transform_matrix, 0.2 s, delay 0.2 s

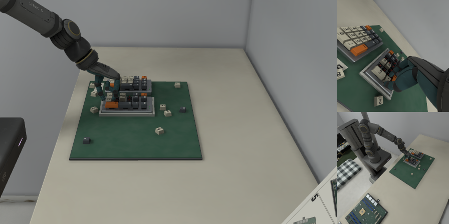R 417 194 47, 0 0 -100, 100 0 0, 9, tips 13 23 105, 13 52 105, 5 38 52. Base. Camera 520 -911 607, 5 87 -48, 100 -4 3
matrix: 0.002 1.000 0.000 0.417 1.000 -0.002 0.001 0.194 0.001 0.000 -1.000 0.047; gripper: 0.009; thumb: 0.013 0.023 0.105; index: 0.013 0.052 0.105; middle: 0.005 0.038 0.052
base: 0.000 0.000 0.000

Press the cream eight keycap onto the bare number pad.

matrix: 0.221 0.975 0.001 0.385 0.975 -0.221 0.000 0.249 0.001 0.000 -1.000 0.060; gripper: 0.013; thumb: 0.013 0.021 0.105; index: 0.013 0.057 0.105; middle: 0.005 0.037 0.059
